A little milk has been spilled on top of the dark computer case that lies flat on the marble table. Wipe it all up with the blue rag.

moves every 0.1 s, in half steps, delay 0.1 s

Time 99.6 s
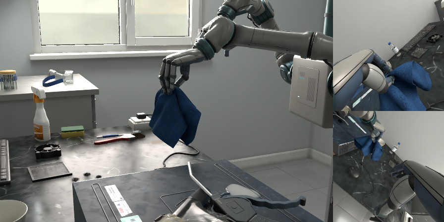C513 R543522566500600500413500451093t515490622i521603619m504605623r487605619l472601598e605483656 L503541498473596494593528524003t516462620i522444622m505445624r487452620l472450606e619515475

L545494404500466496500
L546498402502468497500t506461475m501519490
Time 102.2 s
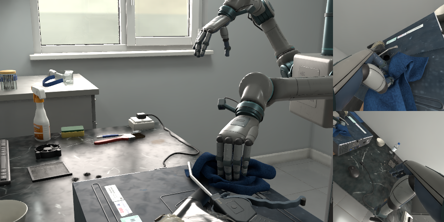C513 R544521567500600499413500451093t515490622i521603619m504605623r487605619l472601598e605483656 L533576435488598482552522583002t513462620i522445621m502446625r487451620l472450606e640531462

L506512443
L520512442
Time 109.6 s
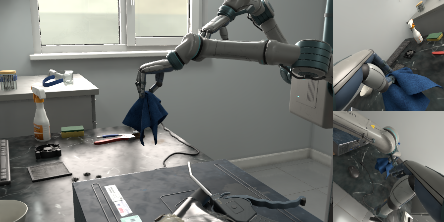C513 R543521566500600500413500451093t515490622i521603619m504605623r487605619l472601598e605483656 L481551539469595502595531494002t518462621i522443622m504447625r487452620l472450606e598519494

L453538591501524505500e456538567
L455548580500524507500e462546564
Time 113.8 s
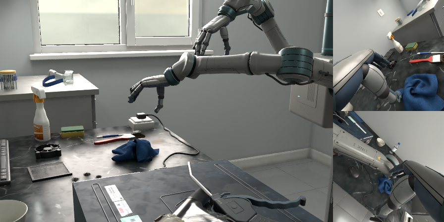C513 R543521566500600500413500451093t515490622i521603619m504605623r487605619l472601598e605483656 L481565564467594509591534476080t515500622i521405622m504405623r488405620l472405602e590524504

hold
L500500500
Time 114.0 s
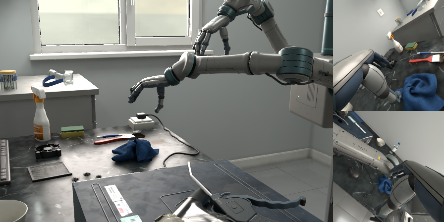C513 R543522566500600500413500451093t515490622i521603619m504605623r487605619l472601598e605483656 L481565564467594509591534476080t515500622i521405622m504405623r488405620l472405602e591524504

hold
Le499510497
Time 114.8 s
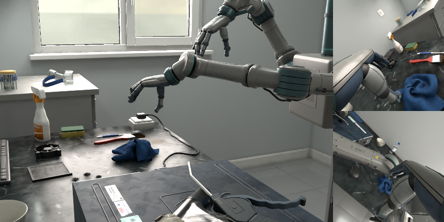C513 R543522566500600500413500451093t515490622i521603619m504605623r487605619l472601598e605483656 L481565564467594509591534476080t515500622i521405622m504405623r488405620l472405602e589536502

Re498498499 L500500500e495558509
L499500497e495554513
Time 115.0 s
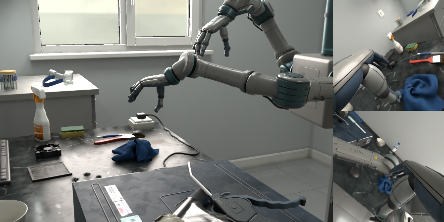C513 R543521566500600500413500451093t515490622i521603619m504605623r487605619l472601598e605483656 L481565564467594509591534475080t515500622i521405622m504405623r488405620l472405602e589542502

Le496558519
Le497558524
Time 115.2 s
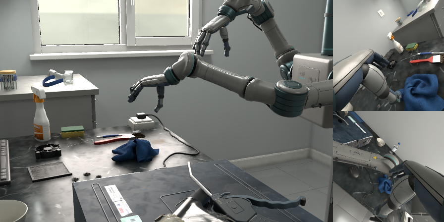C513 R543522566500600500413500451093t515490622i521603619m504605623r487605619l472601598e605483656 L481565564467594509591534475080t515500622i521405622m504405623r488405620l472405602e588548503

L498500499e497552528
L498498499500498500500e500550532
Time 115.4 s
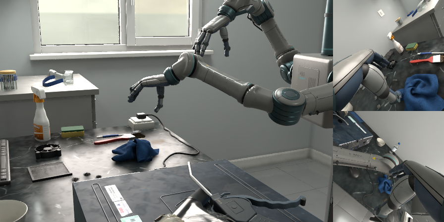C513 R543522566500600500413500451093t515490622i521603619m504605623r487605619l472601598e605483656 L481565564467594509591534475080t515500622i521405622m504405623r488405620l472405602e588554506

Le501550538
L501500498e501548542
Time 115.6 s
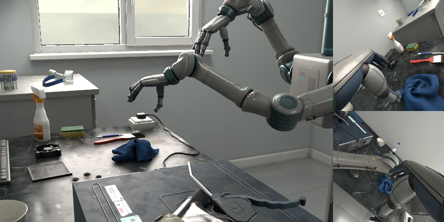C513 R543522566500600500413500451093t515490622i521603619m504605623r487605619l472601598e605483656 L481565564467594509591534475080t515500622i521405622m504405623r488405620l472405602e588560509

L499500497e503544546
L501498498e504534537
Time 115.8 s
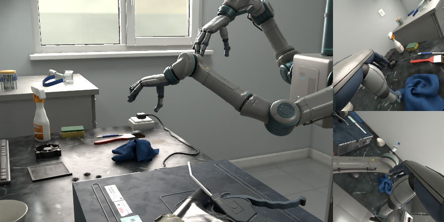C513 R543522566500600500413500451093t515490622i521603619m504605623r487605619l472601598e605483656 L481565564467594510591534475080t515500622i521405622m504405623r488405620l472405602e588565513

L505494499e503512511
L510490499e502498489
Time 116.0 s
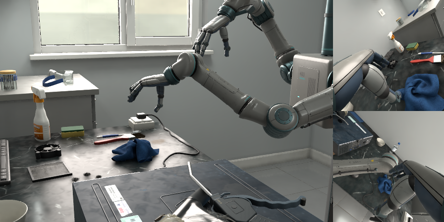C513 R543522566500600500413500451093t515490622i521603619m504605623r487605619l472601598e605483656 L482565564467594510591534475080t515500622i521405622m504405623r488405620l472405602e588569518

L513488498e501492482
L510492499e501494487
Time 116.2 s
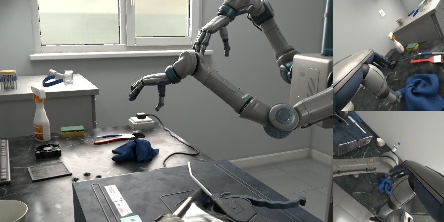C513 R543522566500600500413500451093t515490622i521603619m504605623r487605619l472601598e605483656 L483564564467594509591534475080t515500622i521405622m504405623r488405620l472405602e588569517

L504494500
hold
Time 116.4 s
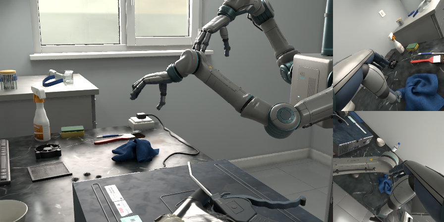C513 R543521566500600500413500451093t515490622i521603619m504605623r487605619l472601598e605483656 L484563564467594509591534475080t515500622i521405622m504405623r488405620l472405602e588568515

hold
hold
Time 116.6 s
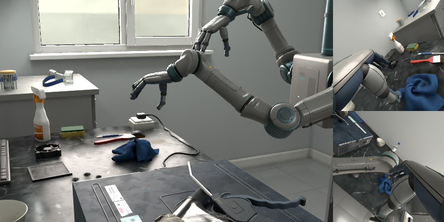C513 R543522566500600500413500451093t515490622i521603619m504605623r487605619l472601598e605483656 L484563564467594509591534475080t515500622i521405622m504405623r488405620l472405602e588568515

hold
hold
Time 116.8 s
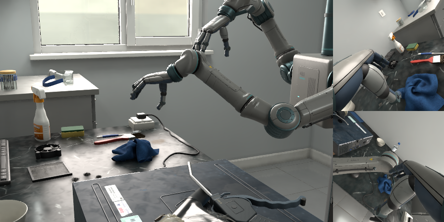C513 R543522566500600500413500451093t515490622i521603619m504605623r487605619l472601598e605483656 L484563564467594509591534475080t515500622i521405622m504405623r488405620l472405602e588568515

hold
hold
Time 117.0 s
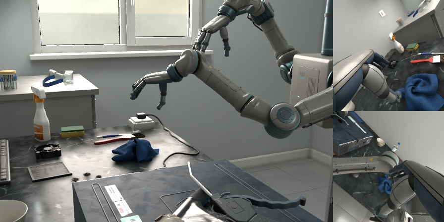C513 R543522566500600500413500451093t515490622i521603619m504605623r487605619l472601598e605483656 L484563564467594509591534475080t515500622i521405622m504405623r488405620l472405602e588568515

hold
hold
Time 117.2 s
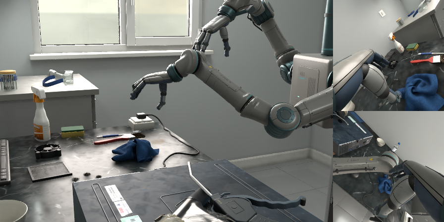C513 R543522566500600500413500451093t515490622i521603619m504605623r487605619l472601598e605483656 L484563564467594509591534475080t515500622i521405622m504405623r488405620l472405602e588568515

hold
hold
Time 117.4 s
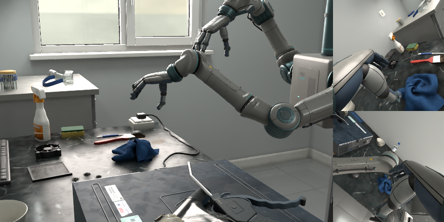C513 R543522566500600500413500451093t515490622i521603619m504605623r487605619l472601598e605483656 L484563564467594509591534475080t515500622i521405622m504405623r488405620l472405602e588568515

hold
hold
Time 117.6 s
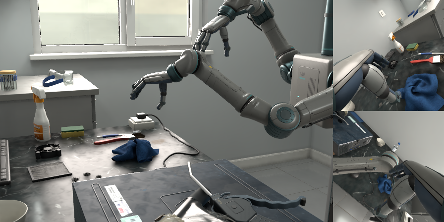C513 R543522566500600500413500451093t515490622i521603619m504605623r487605619l472601598e605483656 L484563564467594509591534475080t515500622i521405622m504405623r488405620l472405602e588568515

hold
hold
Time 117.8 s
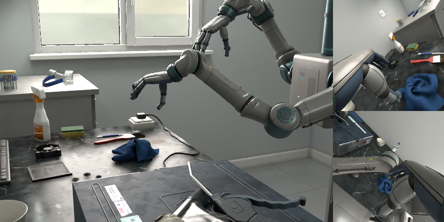C513 R543522566500600500413500451093t515490622i521603619m504605623r487605619l472601598e605483656 L484563564467594509591534475080t515500622i521405622m504405623r488405620l472405602e588568515

done
